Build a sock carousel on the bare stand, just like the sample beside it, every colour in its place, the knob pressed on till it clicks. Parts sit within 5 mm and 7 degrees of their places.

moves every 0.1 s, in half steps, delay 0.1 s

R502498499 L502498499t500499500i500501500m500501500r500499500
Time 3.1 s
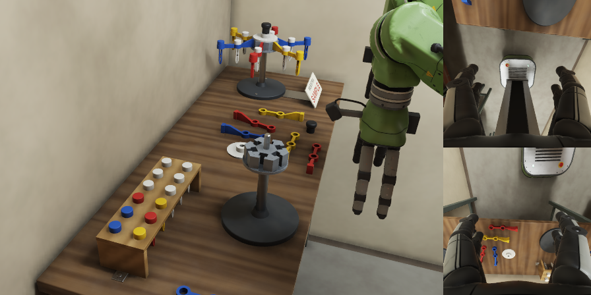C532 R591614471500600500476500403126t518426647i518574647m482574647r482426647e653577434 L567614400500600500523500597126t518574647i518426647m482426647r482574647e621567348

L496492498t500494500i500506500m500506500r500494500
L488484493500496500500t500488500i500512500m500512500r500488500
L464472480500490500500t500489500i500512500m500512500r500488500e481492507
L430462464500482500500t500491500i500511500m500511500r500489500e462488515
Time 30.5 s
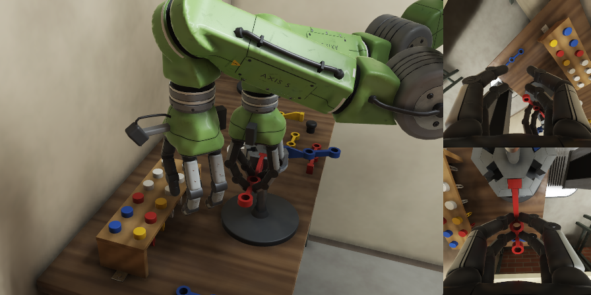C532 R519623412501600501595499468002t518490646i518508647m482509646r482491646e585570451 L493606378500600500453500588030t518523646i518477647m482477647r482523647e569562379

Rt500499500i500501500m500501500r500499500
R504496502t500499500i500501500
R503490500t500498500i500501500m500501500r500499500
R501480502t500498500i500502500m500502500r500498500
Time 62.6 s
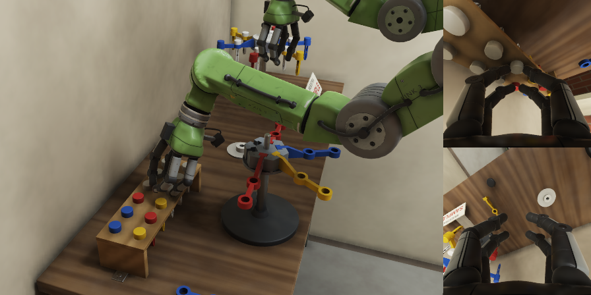C532 R540607529500600500431500428029t518477646i518522646m482523646r482477646e601567488 L475641430462591480546500411017t518515646i518482646m482494642r482507642e563584399

Lm500507497
L503504498
L503498498
L503488498
L503460498t500488496i500517494m500505499r500496499
L503432498t500492498i500511497m500499501r500502501
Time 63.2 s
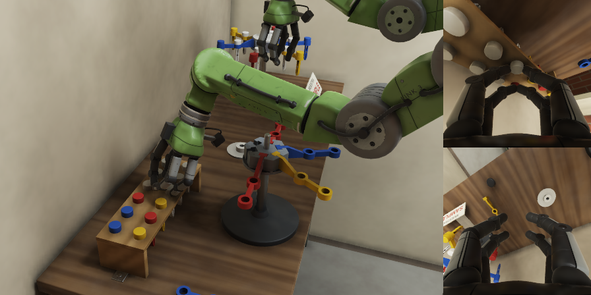C532 R540607529500600500431500428029t518477646i518522646m482523646r482477646e601567488 L475640430463591480546500411017t518515646i518482646m482494642r482506642e563584399

L508408494t500493498i500510497m500498501r500503501
L519394489t500492497i500512496m500501500r500500499
L547388476t500490496i500515495m500503499r500497499
L576390462t500489496i500517494m500505498r500494498
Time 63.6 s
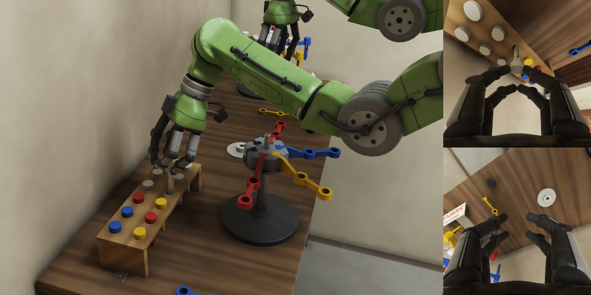C532 R540607529500600500431500428029t518477646i518522646m482523646r482477646e601567488 L478621429462590481546500411018t518515647i518482646m482493643r482508643e565582398

L605398448t500487495i500519493m500506497r500493498
L621410442t500486494i500520492m500508496r500492496
L621436442
L610462447
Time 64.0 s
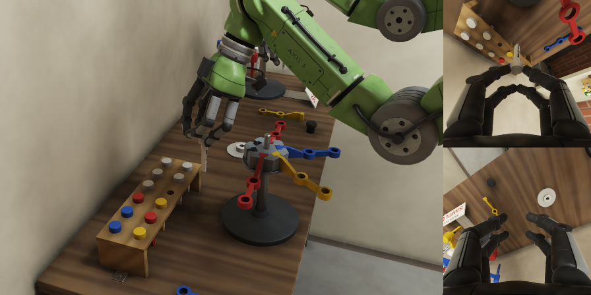C532 R540607529500600500431500428029t518477646i518522646m482523646r482477646e601567488 L499601418461590481545501411017t518515647i518482646m482494643r482506642e580582389

L584486459e561488455
L556500472e544492465
L530512483e525500480
L514518492t500488495i499517494m500505498r500496498e515506489
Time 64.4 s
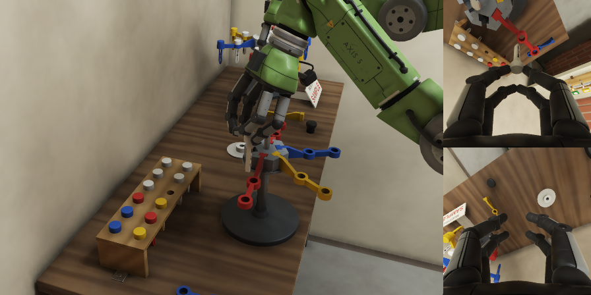C532 R540607529500600500431500428029t518477646i518522646m482523646r482477646e601566488 L515598411462590481546500411017t518515646i518482646m482494643r482506642e591581381

L506514498t500492497i499511496m500499500r500502501
Lt500494497i499509497m500497501r500504501
Lt500494498i499509497r500503501
hold
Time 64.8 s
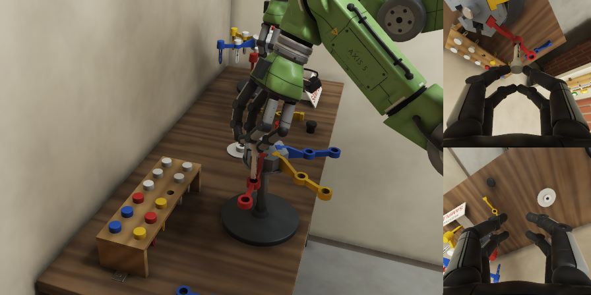C532 R540607529500600500431500428029t518477646i518522646m482523646r482477646e601566488 L516601411463591480546500411018t518516646i518482646m482492643r482508643e591581380

Li499509497
L500500497
hold
hold
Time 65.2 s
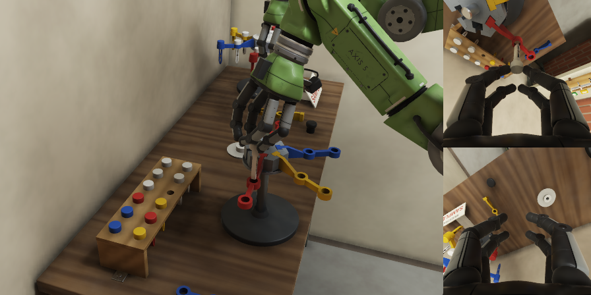C532 R540607529500600500431500428029t518477646i518522646m482523646r482477646e601567488 L516601411463591480546499411018t518516647i518482646m482491643r482509643e591581381

L501502494504498499500
L500506490509496499500
L499512491
L500520497
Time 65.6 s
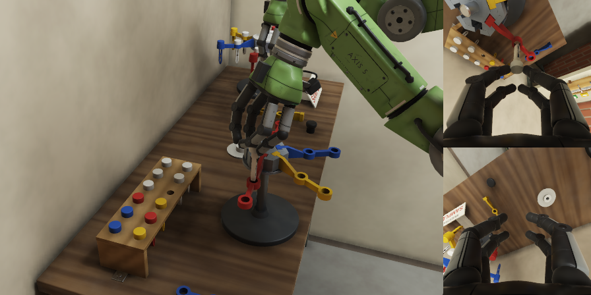C532 R540607529500600500431500428029t518477646i518522646m482523646r482477646e601566488 L515602410464592483548503412018t518516647i518482646m482491643r482509643e592583380

L503534500
L503546500
L503548500
L503544500t500492497i499510497m500501500r500499500
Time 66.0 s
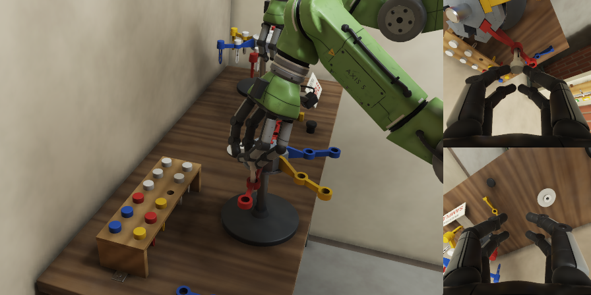C532 R540607529500600500431500428029t518477646i518522646m482523646r482477646e601567488 L515611410464592483548502412018t518516647i518482646m482491643r482509643e594586379

L503534500t500493497i499509497m500500501r500500501
L503522500i499509497
Li499509497
L502502499i499509497m500500499
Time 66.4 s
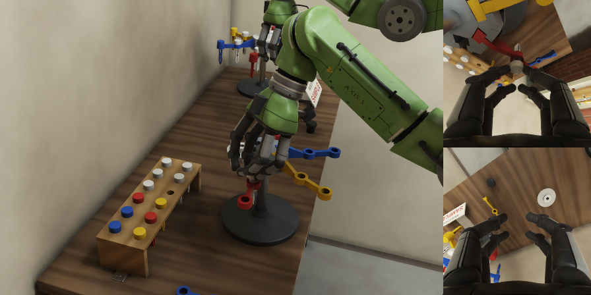C532 R540607529500600500431500428029t518477646i518522646m482523646r482477646e601567488 L516616410464592483548502412018t518515646i518482646m482491644r482509644e595588378

hold
hold
L503504498t500495498i499507498
L503510498t500498500i500502500
L503510498t500501500i500499500r500501500
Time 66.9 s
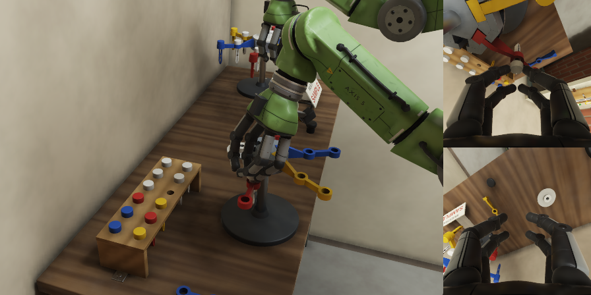C532 R540607529500600500431500428029t518477646i518522646m482523646r482477646e601567488 L516617410464592483548502412018t518516646i518482647m482491643r482509644e595588377

L502506499t500501500i500499500m500498501r500502500
L502504499t500502499i500498499r500503500
L502500499t500502499i500498499m500496500r500503500
L502492499t500506500i500495500m500492501r500508501
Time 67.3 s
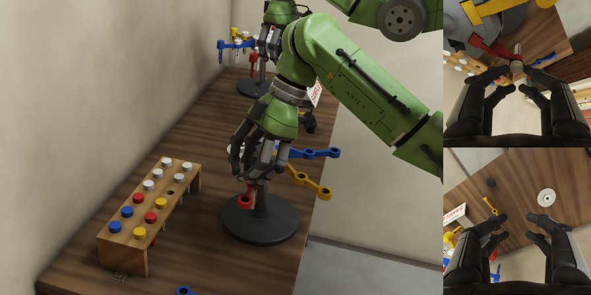C532 R540607529500600500431500428029t518477646i518522646m482523646r482477646e601567488 L516618410464592483548502412022t518518646i518480646m482490644r482511644e596588377

L500480500m500490501r500509501
L493466508i500498500m500490502r500509501
L480456517m500493502r500506501
L456474537i500501500
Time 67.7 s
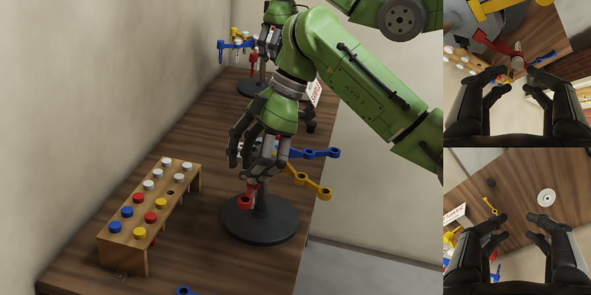C532 R540607529500600500431500428029t518477646i518522646m482523646r482477646e601567488 L515613411464592483547503412031t518523647i518476646m482480645r482521645e592587380

L429504559498500501500m500498501r500502501
L411542578498502501500
L399568586498502501500
L399590589498502501500m500499500
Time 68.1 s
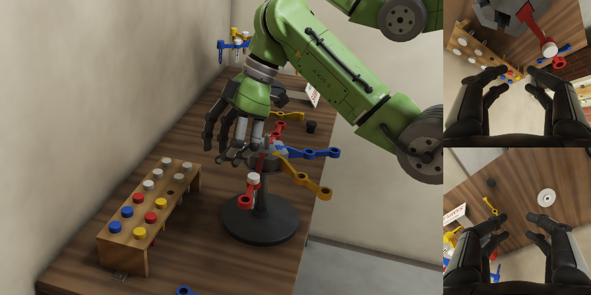C532 R540607529500600500431500428029t518477646i518522646m482523646r482477646e601567488 L499617424464591482547501412031t518523647i518477647m482477646r482523646e576586392

L407596583500502503500
L428592565500504503500
L450578544
L475554523
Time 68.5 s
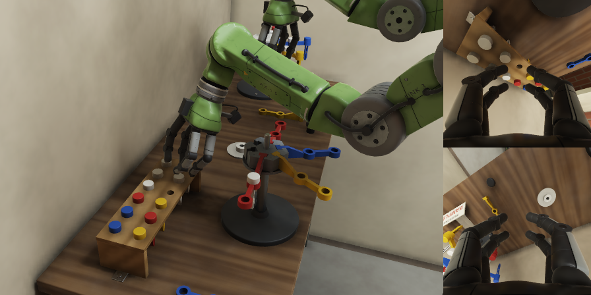C532 R539607529500600500431500428029t518477646i518522646m482523646r482477646e601567488 L481636439464591479547498412031t518523647i518477647m482476646r482523646e563582404

L491530509
L500514500
hold
hold
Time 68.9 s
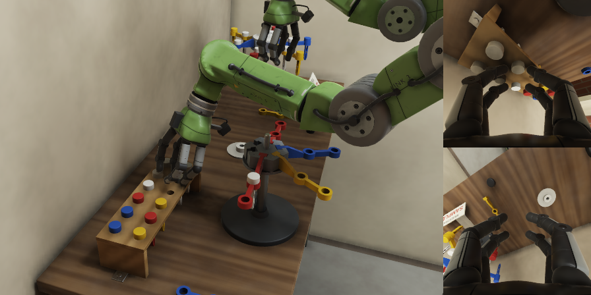C532 R540607529500600500431500428029t518477646i518522646m482523646r482477646e601567488 L479641441463591480546500411030t518523647i518477646m482476646r482523646e562582405

hold
Li500499501
hold
Li500498501
hold
Lt500497500i500502500m500502500r500498500
Lt500492500i500508500m500508500r500492500
L504504495t500488500i500511500m500512500r500488500
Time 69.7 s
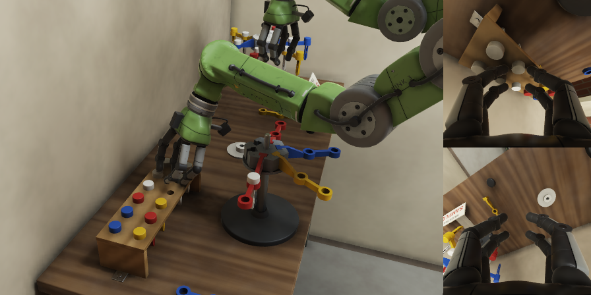C532 R540607529500600500431500428029t518477646i518522646m482523646r482477646e601567488 L479641441463591481546500411029t518522647i518478646m482477646r482522646e562582404

Lt500492500i500508500m500509500r500492500
Lt500496498i500506498m500506498r500495498
Lt500492495i500514493m500509494r500491494
L502504496t500488493i500520490m500513492r500486492
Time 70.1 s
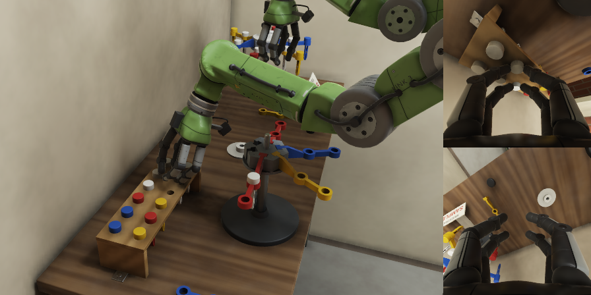C532 R540607529500600500431500428029t518477646i518522646m482523646r482477646e601567488 L479641441462591481546500411019t518517647i518482647m482488646r482512646e562582404

L504498495t500488495i500518492
L504486495t500486495i500519493m500508497r500491497
L502462496t500490497i500513496m500502500r500498500
L502436499t500493498i500508498m500497502r500503502
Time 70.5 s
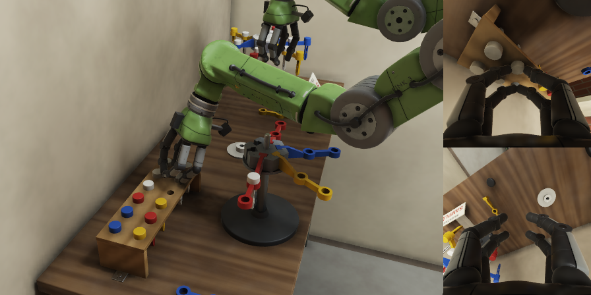C532 R540607529500600500431500428029t518477646i518522646m482523646r482477646e601567488 L479640441463591481546500411017t518516646i518484646m482494642r482506642e563582404

L506414501i500510497m500499501r500502501
L517402503t500492497i500512496m500501500r500499500
L541394509t500490497i500514495m500504499r500496499
L572394517t500489496i500516494m500506498r500494498
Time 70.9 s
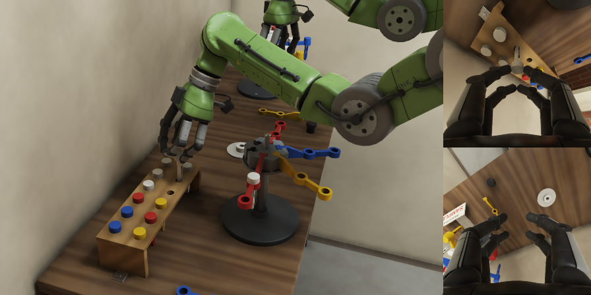C532 R540607529500600500431500428029t518477646i518522646m482523646r482477646e601566488 L481622441462591481546501411018t518517646i518483646m482492643r482507643e563581405

L600400526t500487495i500518493m500507497r500493497
L622410532t500486494i500520492m500509496r500492496
L632432535
L632458535
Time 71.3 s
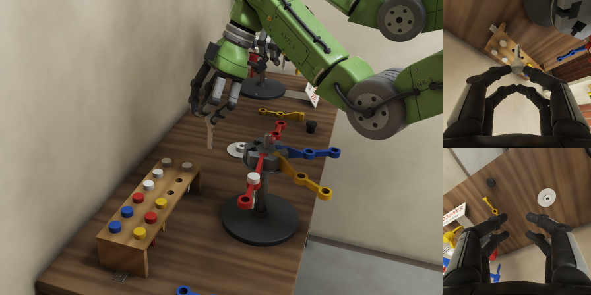C532 R540607529500600500431500428029t518477646i518522646m482523646r482477646e601566488 L502602447462591482545501411017t518516646i518483646m482494643r482506643e573578405

L620482532
L604494528
L579500519
L553504511
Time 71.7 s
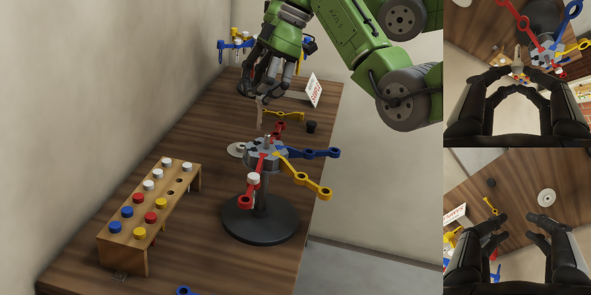C532 R540607529500600500431500428029t518477646i518522646m482523646r482477646e601566488 L525598454462590481545501411017t518516646i518483646m482494643r482506643e582574403

L528508504
L512510499t500491497i500514495m500502499r500498499
L503506498t500494498i500509497m500497501r500503501
hold
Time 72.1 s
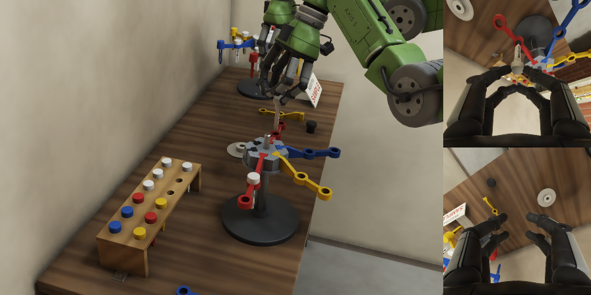C532 R540607529500600500431500428029t518477646i518522646m482523646r482477646e601566488 L530600455462591481546500411017t518516646i518483646m482494643r482506643e583573402

hold
L503500498
hold
hold
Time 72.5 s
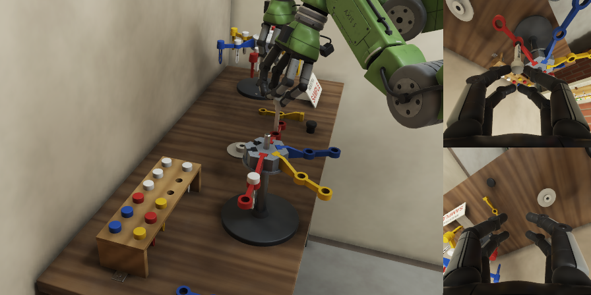C532 R540607529500600500431500428029t518477646i518522646m482523646r482477646e601567488 L530600455463591481546500411018t518517647i518483646m482491643r482508643e583573402

hold
L502504499497500502500
L503508500495500504500
L503514500495500504500e501502504
L503520500e503504498
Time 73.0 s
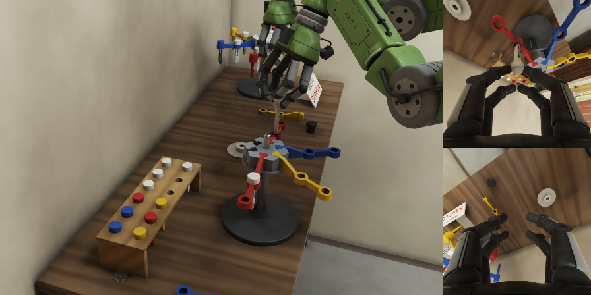C532 R540607529500600500431500428029t518477646i518522646m482523646r482477646e601566488 L530602455461590478546498411018t518517647i518483646m482491643r482508643e583574403

L502534496e506510491
L501544494
L501548494
L500544497
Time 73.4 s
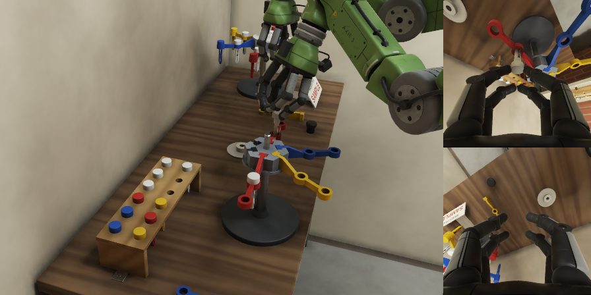C532 R540607529500600500431500428029t518477646i518522646m482523646r482477646e601567488 L530610455461589478546498411018t518517647i518483646m482491643r482509643e584577402

L502534496
L502520499
L503510498
hold
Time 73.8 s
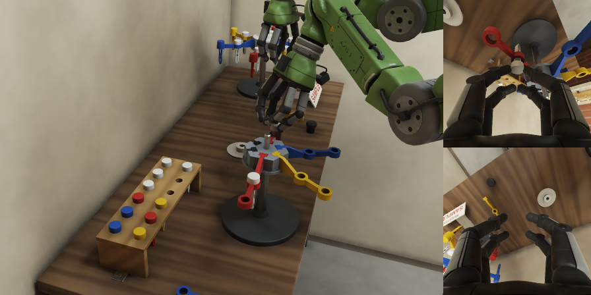C532 R540607529500600500431500428029t518477646i518522646m482523646r482477646e601567488 L530616455461589478546498411018t518517647i518483646m482491643r482509643e584580401

hold
L500498497
Lt500495498i499507498
L500504497t500498499i500502499
L500510497t500501500i500499500
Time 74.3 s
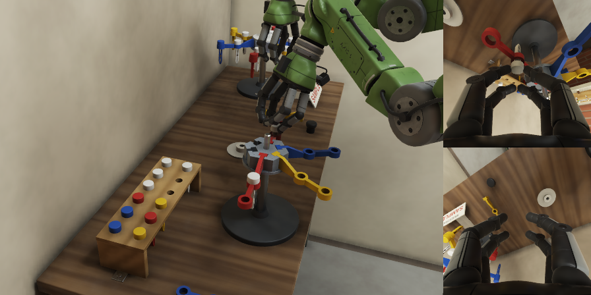C532 R540607529500600500431500428029t518477646i518522646m482523646r482477646e601567488 L530616455461589478546498411018t518517647i518483647m482491643r482509643e584580400

L500510497t500501500i500499500m500498500r500502500
L500506497t500502500i500498500m500497500r500503500
Lt500503500i500498500m500496500r500504500
Lt500505500i500495500m500492501r500508501
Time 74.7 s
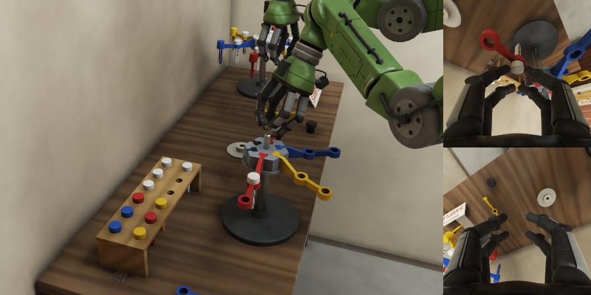C532 R540607529500600500431500428029t518477646i518522646m482523646r482477646e601567488 L530618455461589478546498411023t518519647i518480647m482489643r482511643e584581400

L503492498i500496500m500491502r500510502
L499482498m500491502r500509502
L483466497m500493502r500507502
L462456496502500499500
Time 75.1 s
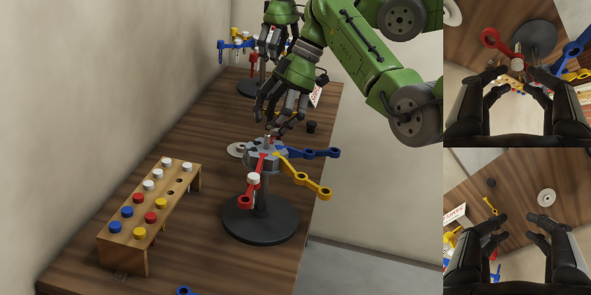C532 R540607529500600500431500428029t518477646i518522646m482523646r482477646e601567488 L529614455461589478546498411031t518523647i518477647m482479646r482521646e584580401

L425474493
L395506492502500499500
L374542490
L367568491503500500500
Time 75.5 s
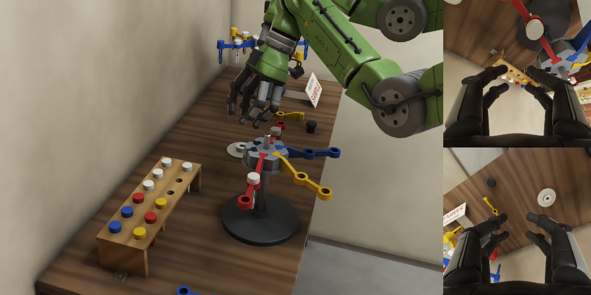C532 R540607529500600500431500428029t518477646i518522646m482523646r482477646e601567488 L509615454462590478546498411031t518523647i518476647m482477646r482523646e575579406

L371590490
L384598491506500501500
L415592493
L446576495m500499500
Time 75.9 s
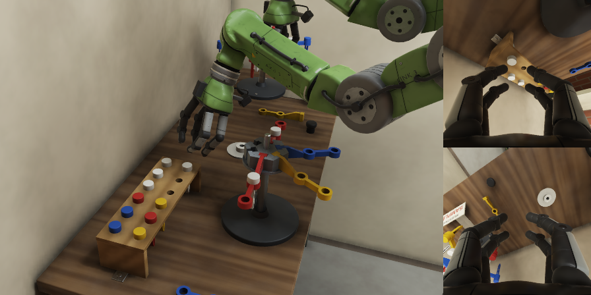C532 R539607529500600500431500428029t518477646i518522646m482523646r482477646e601567488 L485634452464591479547498412031t518523647i518476647m482477646r482523646e563579410

L478554497504502502500
L493532498
L502514499
hold
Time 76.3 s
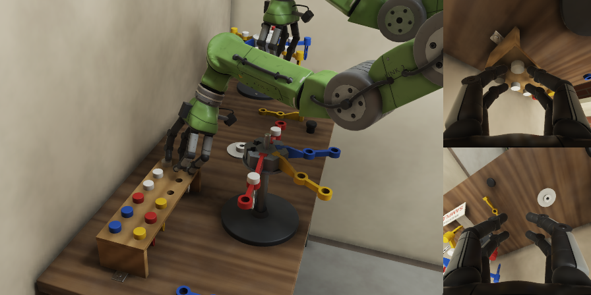C532 R540607529500600500431500428029t518477646i518522646m482523646r482477646e601567488 L482641452463591480546500411030t518524647i518477646m482476646r482523646e561579411

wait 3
Lt501500500
hold
hold
Lt500494500i500505500m500505500r500495500
L505502496t500489500i500510500m500511500r500490500
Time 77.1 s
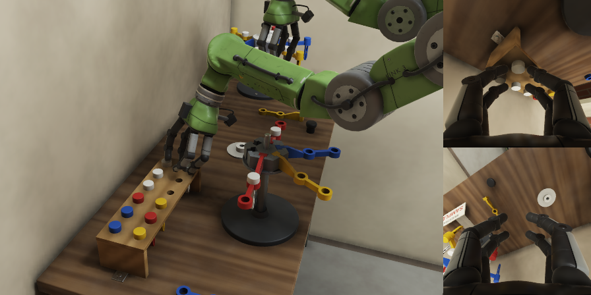C532 R540607529500600500431500428029t518477646i518522646m482523646r482477646e601567488 L482641452463591481546500411030t518524647i518477646m482476646r482523646e561579410

Lt500488500i500512500m500511500r500489500
Lt500497499i500503499m500503499r500497499
Lt500494497i500510496m500507497r500493497
Lt500489494i500517492m500512494r500487494
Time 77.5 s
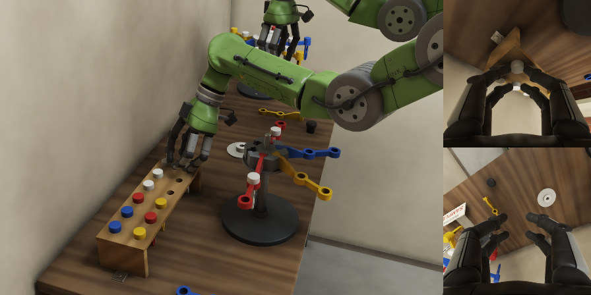C532 R540607529500600500431500428029t518477646i518522646m482523646r482477646e601567488 L482641452462591481546500411019t518517647i518482647m482486646r482514646e561579410

L502498496t500487494i500519492m500515493r500485493
L503486498t500485494i500520492m500512495r500488495
L503462498t500488496i500517494m500506498r500494498
L503438498t500492498i500511497m500500501r500500501
